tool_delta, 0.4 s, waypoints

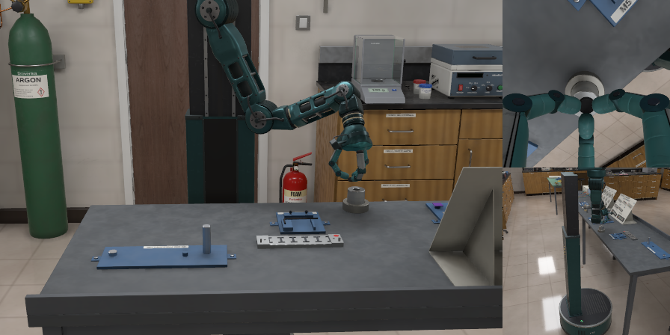R 289 546 1650, -1 100 0, -25 0 97, 13, tips 0 -16 138, 15 8 138, -11 6 136. Base. Camera 640, 0 30 96, 100 0 0

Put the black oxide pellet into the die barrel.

R481508508500499488487t500507496i491493494m506497495 B500500500
